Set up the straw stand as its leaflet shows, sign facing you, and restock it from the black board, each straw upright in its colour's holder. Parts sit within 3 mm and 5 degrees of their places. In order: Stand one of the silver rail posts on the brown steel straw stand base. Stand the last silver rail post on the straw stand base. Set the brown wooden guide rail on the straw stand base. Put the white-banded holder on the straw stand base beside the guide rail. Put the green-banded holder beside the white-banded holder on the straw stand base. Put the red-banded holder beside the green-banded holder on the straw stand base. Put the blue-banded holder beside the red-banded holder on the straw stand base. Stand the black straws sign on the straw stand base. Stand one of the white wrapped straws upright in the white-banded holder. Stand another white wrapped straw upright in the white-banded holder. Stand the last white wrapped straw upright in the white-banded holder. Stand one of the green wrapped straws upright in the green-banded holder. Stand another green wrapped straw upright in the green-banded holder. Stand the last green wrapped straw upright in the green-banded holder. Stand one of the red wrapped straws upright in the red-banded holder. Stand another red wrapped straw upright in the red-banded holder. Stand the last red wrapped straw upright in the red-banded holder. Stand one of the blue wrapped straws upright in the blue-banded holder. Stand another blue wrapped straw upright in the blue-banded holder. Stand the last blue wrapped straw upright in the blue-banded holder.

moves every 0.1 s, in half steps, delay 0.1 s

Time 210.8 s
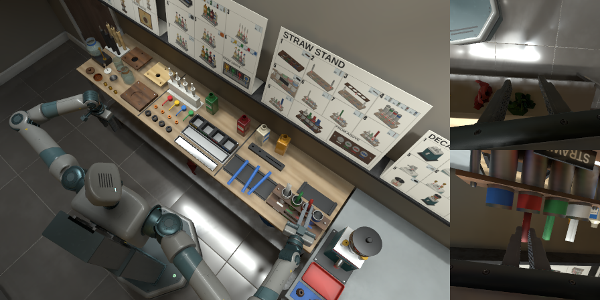C563 R594830344546516587411500546013e508790228 L333855465500600500411500546055e253797436

hold
hold
hold
R493482488
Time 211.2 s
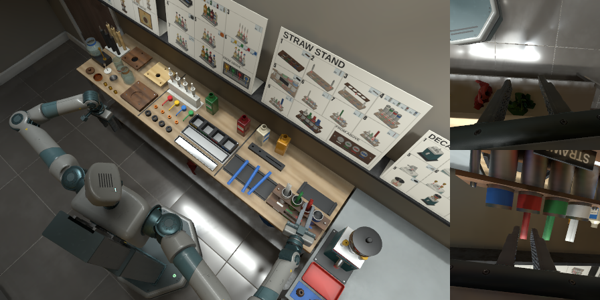C563 R594830344546517587411500546023e508790228 L333855465500600500411500546055e254797436

R486454471e473460486
R461440469494500505500e456428480
R426448488481502513500
R394480520468506522505
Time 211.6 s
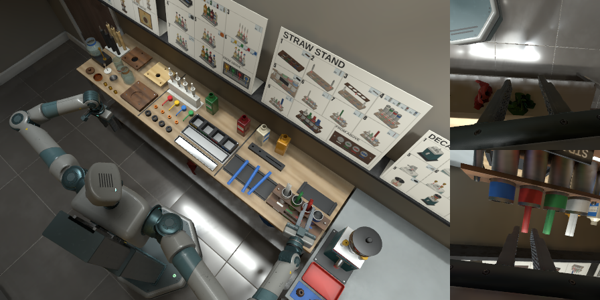C563 R593826341546517587412500547023e505785226 L333855465500600500411500546055e254797436

R369518554455508530500
R359546578450510535500
R359564591447508536500
R368568596448508534500e562408605
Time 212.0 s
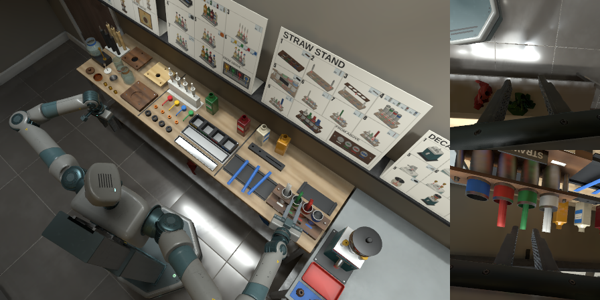C563 R575825347545540580414498550028e500766228 L333855465500600500411500546055e254797436

R385568597450506533500e583434619
R397562596455506532500e595462627
R417554588460504528500e594486623
R432544578468502524500e585500614
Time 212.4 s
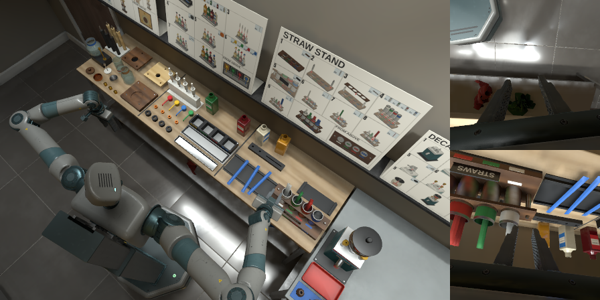C563 R557835362539567563417497555028e511754245 L333855465500600500411500546055e254797436

R445536571473502519500e577512605
R450532566476502518500
R453530565476502516500
R455530564476502516500e555506615
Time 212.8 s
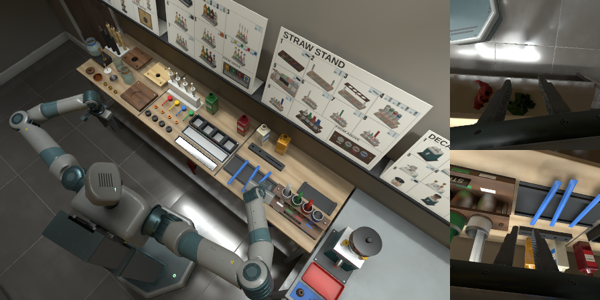C563 R547842374531581549418497558028e524755263 L333855465500600500411500546055e253797436

R458528562478502516500e541490619
R458528562478502516500e528472628
R455528566478502518500
R448534576473502519500
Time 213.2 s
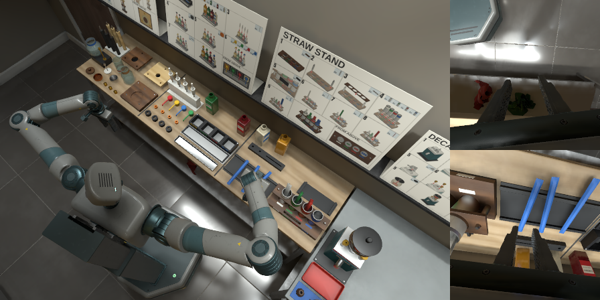C563 R541847384525589537420497560028e531753281 L333855465500600500411500546055e253797436

R442538589468502522500
R434542599466502523500
R430544606465502525500e496510699
R432542599467502526500e498534679
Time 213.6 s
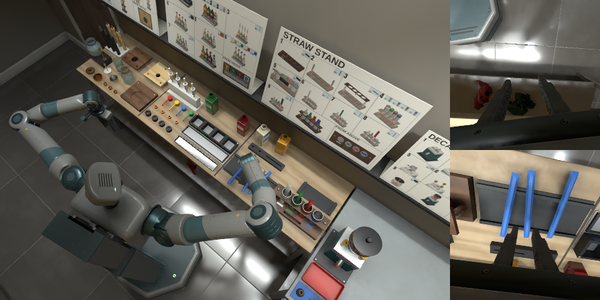C563 R533853397515597521421499561028e531745309 L333855465500600500411500546055e253797436

R442534581473502521500e499542642
R458524554480502517500e494530601
R476512530e495518557
Re498510527
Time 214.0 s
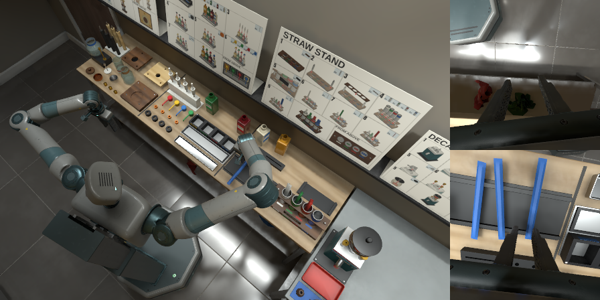C563 R524859411504600504422501563028e530749334 L333856465500600500411500546055e253797436

hold
hold
hold
hold
hold
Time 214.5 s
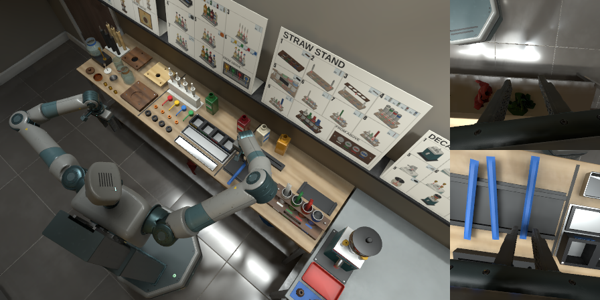C563 R523860413502600503422500563028e530750337 L333856465500600500411500546055e253797436

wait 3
R503516497500500500497
R503532497
R503546497
R502550499
R502546499
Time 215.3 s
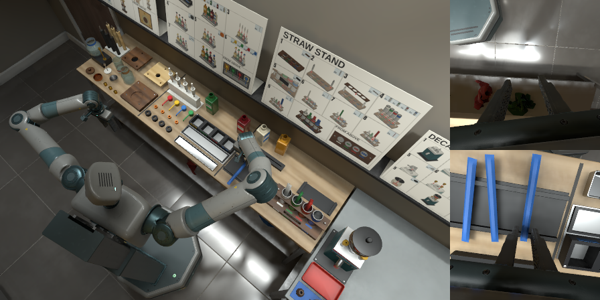C563 R523863413502600502422500563025e530752338 L333856465500600500411500546055e253797436

R501538498
R501524498
R499512498502500499475
hold
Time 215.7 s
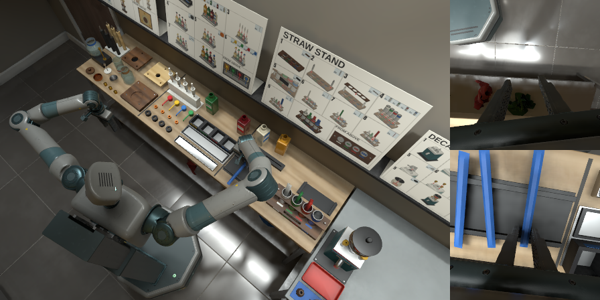C563 R523870413502600502422500563025e531755341 L333856465500600500411500546055e253797436

hold
R501500496500500500500
R501496496
R507466492502500499500
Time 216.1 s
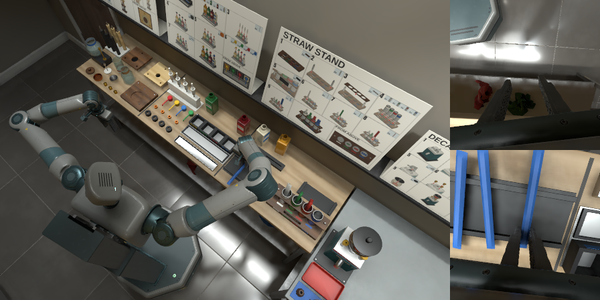C563 R523870413502600503422500563016e531755341 L333856465500600500411500546055e253797436

R515432484508498494500
R540398458521496486500
R565384430534496477500
R579386413542494473500
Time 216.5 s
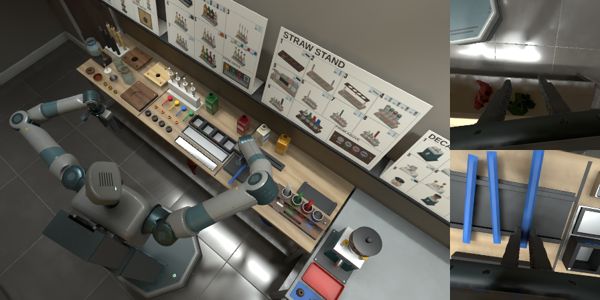C563 R525863411505600507422500562016e531751333 L333856465500600500411500546055e253797436

R582396410544496472500
R575412418541494475500
R563428431534496477500
R553440443529496482500e511588349
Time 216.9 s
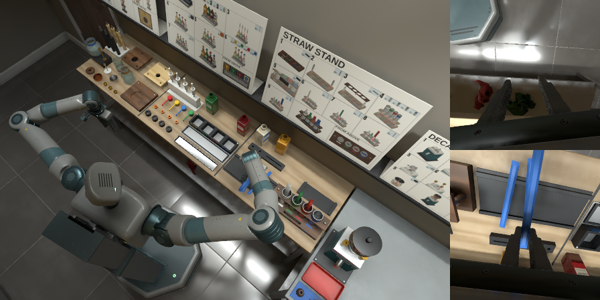C563 R538846397518594530420497559016e533750299 L333855465500600500411500546055e253797436

R547446449524498482500e515616369
R544450451524498484500e521662377
R541454454522498484500e523696403
R535462460519498487500e524720436
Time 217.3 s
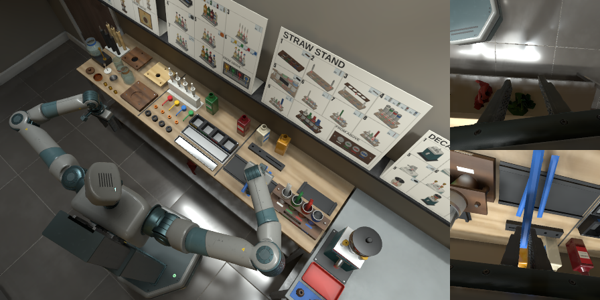C563 R546837389526586544418495557016e535767275 L333856465500600500411500546055e253797436

R530466471514498488500e524732482
R525472474514500490500e514734517
R524474476511500491500e505704533
R524476468511502491500e493662531
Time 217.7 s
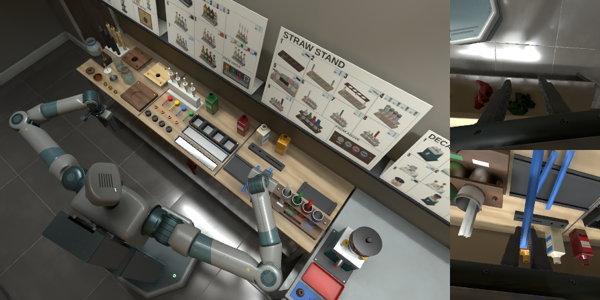C563 R551831384530579553417495555016e539804268 L333855465500600500411500546055e253797436

R525476466511502491500
R525474466511500491500
R526474468511500493500
R538464457516498488500
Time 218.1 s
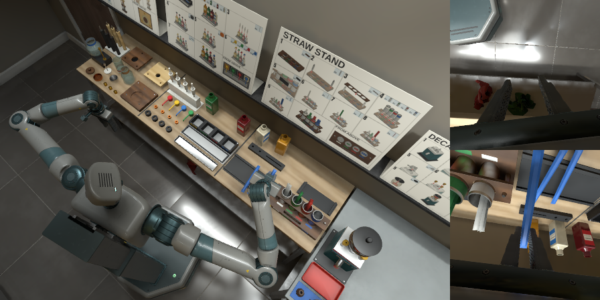C563 R554827380534574559416495554016e537827272 L333855465500600500411500546055e253797436

R559448436528498483500
R581434412539498476500
R604430394547498470500
R616430379550498467500
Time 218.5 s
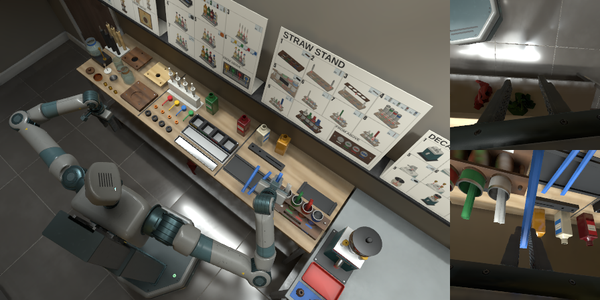C563 R562820372537563568415495552016e532843273 L333856465500600500411500546055e253797436

R627434371550498465500
R633436367553498464500
R637438366555500462500
R635444374555500464500
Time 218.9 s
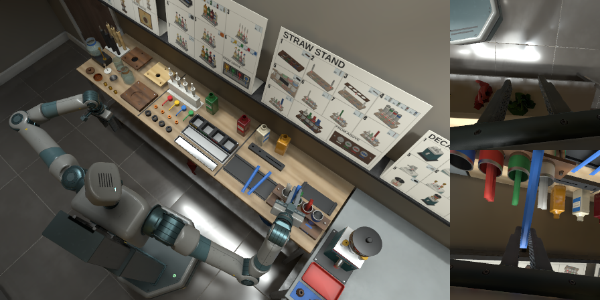C563 R580809354544535583412496548016e522862275 L333855465500600500411500546055e253797436

R629454391550500467500
R612468419542500473500
R582484464527502481500
R551492497
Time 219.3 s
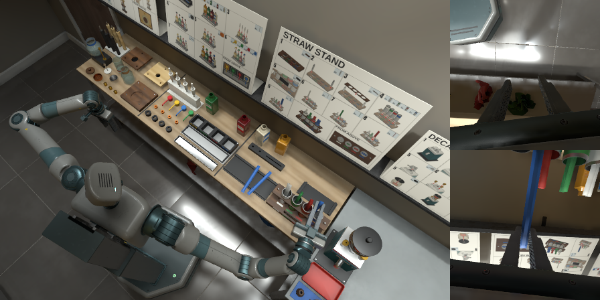C563 R600802337545504589411499545016e520867281 L333855465500600500411500546055e253797436

hold
R510496507
hold
R500498500
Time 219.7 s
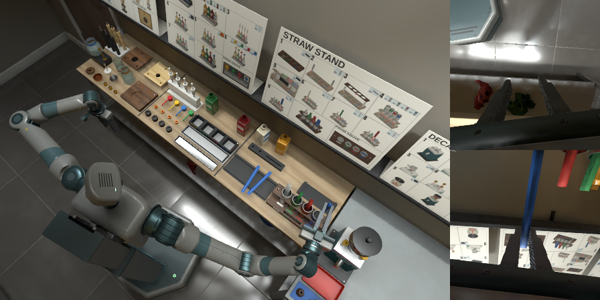C563 R607801336547497588412500547016e521868284 L333855465500600500411500546055e253797436

hold
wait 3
R496496501
hold
hold
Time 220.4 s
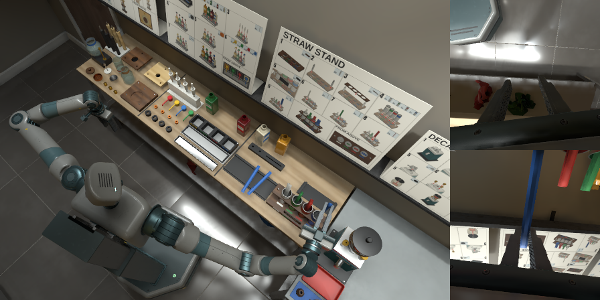C563 R607801337547497588412500547016e521868284 L333855465500600500411500546055e253797436

R496498499
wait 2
R498516499
R500538500
R501570504e473540521
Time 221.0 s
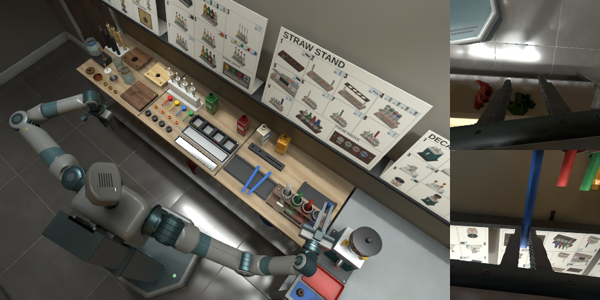C563 R607801337547497588412500547016e521868284 L333855465500600500411500546055e253797436

R502592507499498502500
R505608510
R505614512498500501500
R505606512498500501500
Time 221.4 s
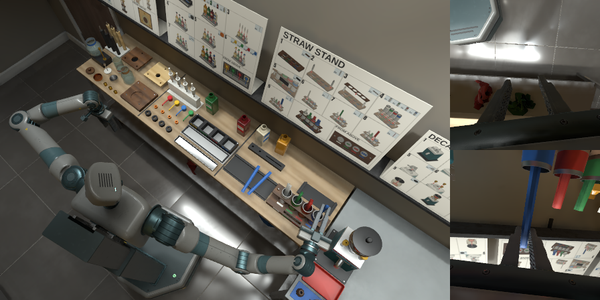C563 R607814338546497589411500546016e516875287 L333855465500600500411500546055e253797436

R503590509496500501500
R501568504498500501500
R499552502498500501500
R499532502
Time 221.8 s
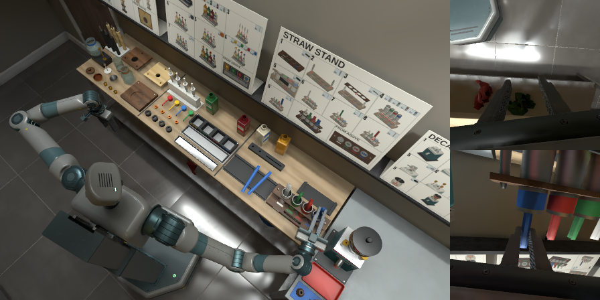C563 R608829339546498589411500546016e510881289 L333855465500600500411500546055e253797436

hold
R498504499
hold
hold
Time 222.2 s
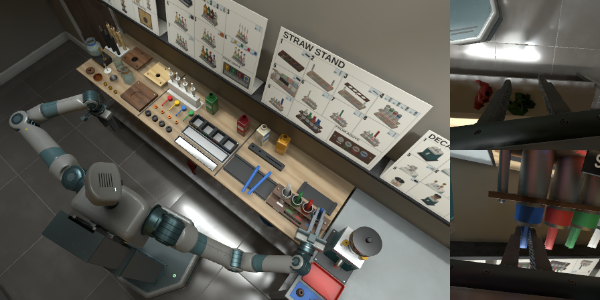C563 R608833340546499589411500546016e508883290 L333855465500600500411500546055e253797436

hold
R499498498500500500512
hold
hold
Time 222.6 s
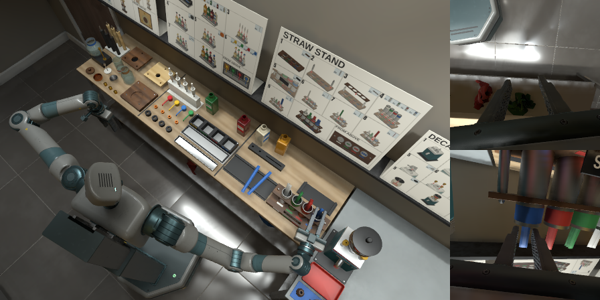C563 R608834340546499589411500546028e508883290 L333855465500600500411500546055e253797436

hold
R499492498
R494468486
R484438476
R475412478494502505500e530464469
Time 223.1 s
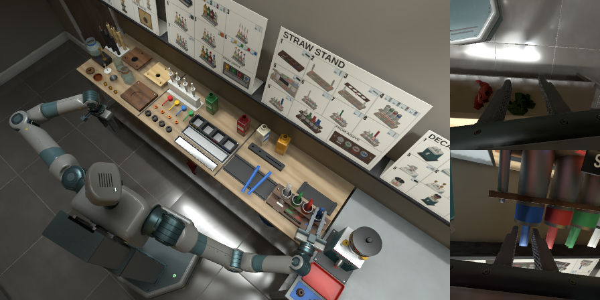C563 R608833339546499589411500546028e509882289 L333855465500600500411500546055e253797436

R467406498484502512500e539450460
R462428549466506523500e554430454
R456462602449506537500e569408452
R452496638439510544500
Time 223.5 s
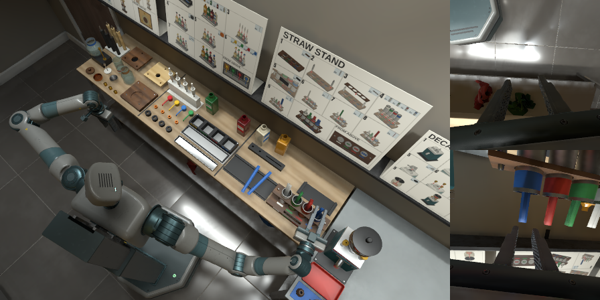C563 R604820339547508588412498547028e514876283 L333855465500600500411500546055e253797436

R449518646435510547500
R447534632436510545500
R447544613441510543500
R449548593447508538500
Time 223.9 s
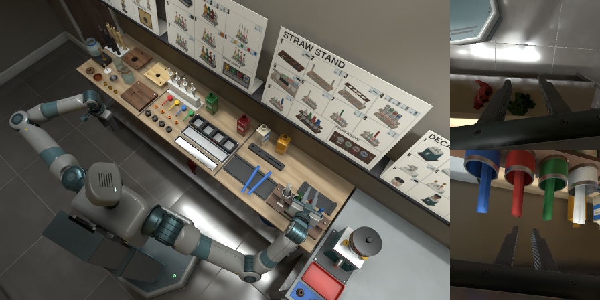C563 R597821361544547577415494552028e527857278 L333855465500600500411500546055e253797436

R453546571455506532500
R459542552463506526500
R462538541470504522500
R464536537473504521500e529424528
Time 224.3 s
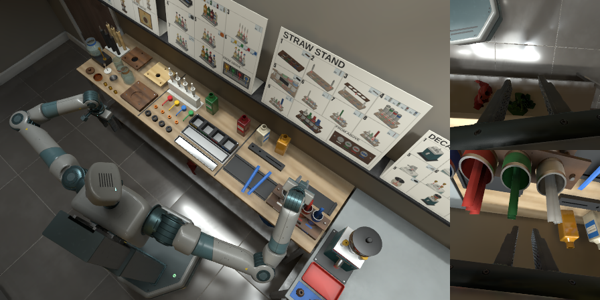C563 R589828375536573558419493558028e537834277 L333855465500600500411500546055e253797436

R464536535473504521500e527450554
R457542539470504524500e525486589
R449550543467506526500e521512615
R441554549465506527500
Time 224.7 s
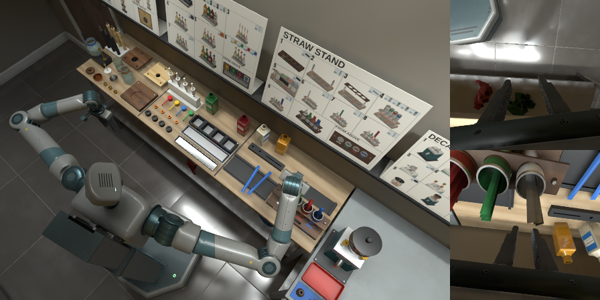C563 R584834380528585545421493561028e542825284 L333855465500600500411500546055e253797436

R432560550460506530500
R424562552457508531500e507512640
R417568552454508534500e507484621
R413570553452508534500e507458607
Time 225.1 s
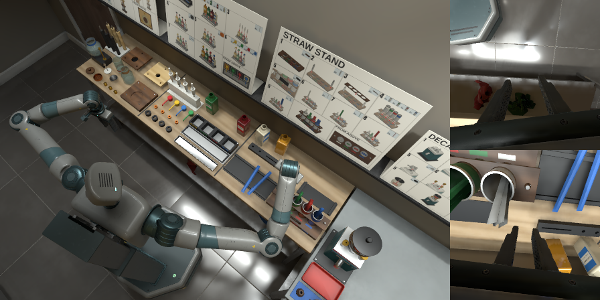C563 R574844388515595526425494566028e544828304 L333855465500600500411500546055e253797436

R411572550452510534500e507440600
R422562543457510531500e502448590
R438550531465508525500e498460575
R461532519478506516500e497476551
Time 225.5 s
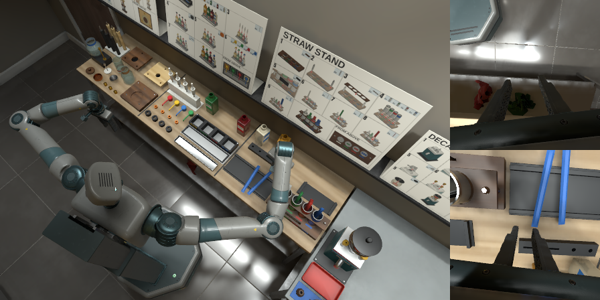C563 R561855397497600500429498570028e545821321 L333855465500600500411500546055e253797436

hold
hold
R496500499
hold
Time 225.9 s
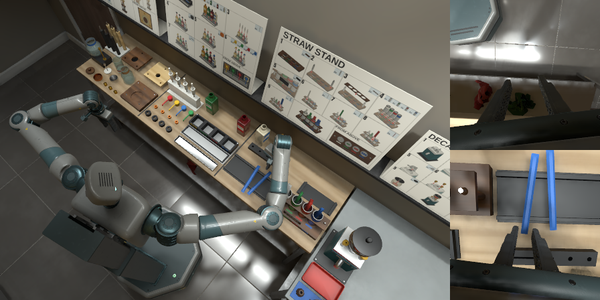C563 R556859399490599491431500572028e545818326 L333855465500600500411500546055e253797436

hold
R498502499500500500497
R497516497500498500500e501500498
R495532496e502496492
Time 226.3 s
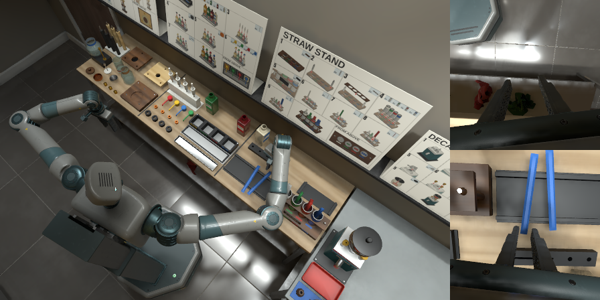C563 R556860400490599491431500572025e545818326 L333855465500600500411500546055e253797436

R495544494e504490487
R495548494500498500500e504490487
R497544497e502494492
R497538497
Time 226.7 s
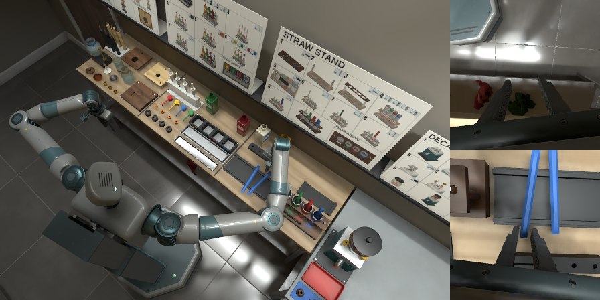C563 R555866399490599490430500571025e545817324 L333855465500600500411500546055e253797436

R499524498
R499512498500500500475
R499504498
hold
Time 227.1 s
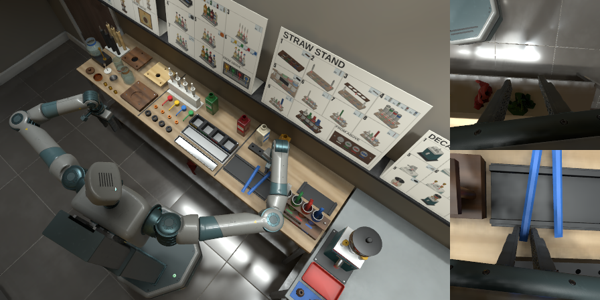C563 R555870399490599490430500571016e545817323 L333855465500600500411500546055e253797436

hold
R499494498
R499466496504500499500e504476493
R501430490509500497500e508458475
R507390471526498489500e513442424
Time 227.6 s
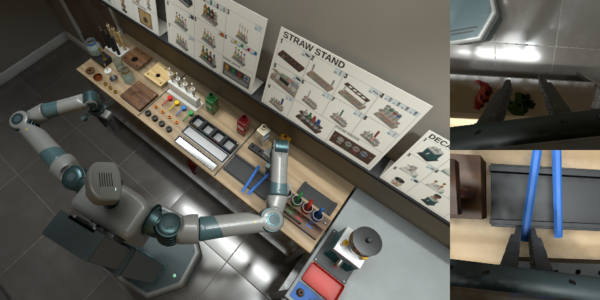C563 R555870399490599490430500571016e546817323 L333856465500600500411500546055e253797436

R511364449543494482500
R516348427556492473500
R522342415562492467500
R525340409562492460500
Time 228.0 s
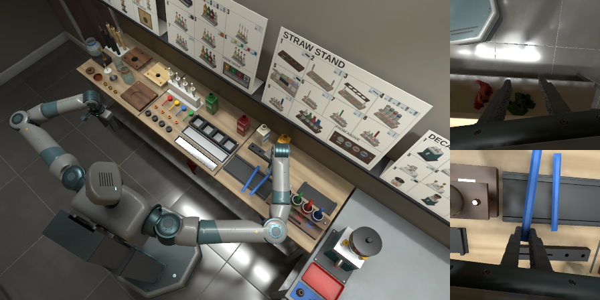C563 R557851393499600508428494569016e547808306 L333856465500600500411500546055e253797436

R531342405560490455500
R541354400558490453500
R552370392556490452500
R570392379554488452500e383458280
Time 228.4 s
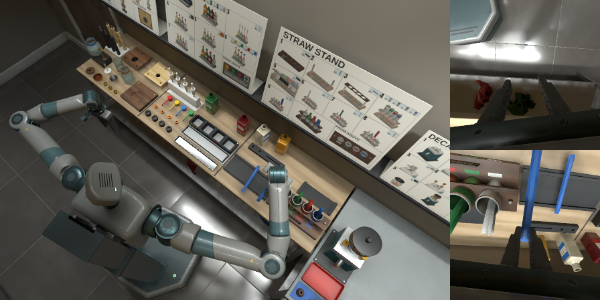C563 R562827379520589540423489562016e541801274 L333855465500600500411500546055e253797436

R584410369554488452500e362470289
R594422362554488454500e353490309
R600430357556488454500e360520342
R605434354555490456500e377554377 Le503496503
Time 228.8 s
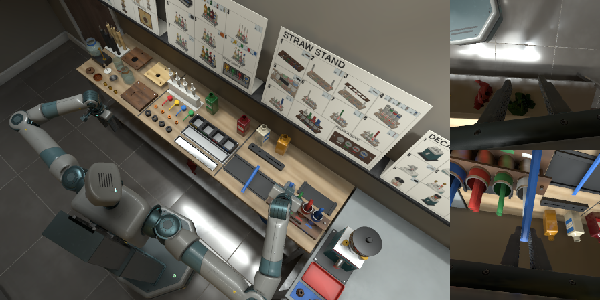C563 R574812360536567565416493554016e522795241 L333855465500600500411500546055e253797436

R609436355557492457500e403590414
R612438360557494459500e434602449
R613442378553496462500e465600479
R600456432540498470500e502564507
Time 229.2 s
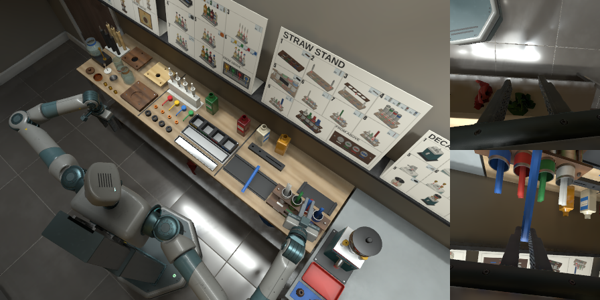C563 R590802338543535583412497547016e505806225 L333855465500600500411500546055e253797436

R578472490
R553488533
R533496543504502495500
R517498532
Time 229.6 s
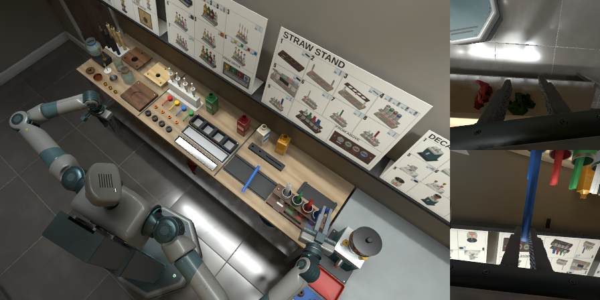C563 R604797332545515588411499546016e507813227 L333855465500600500411500546055e254797436

hold
hold
hold
hold
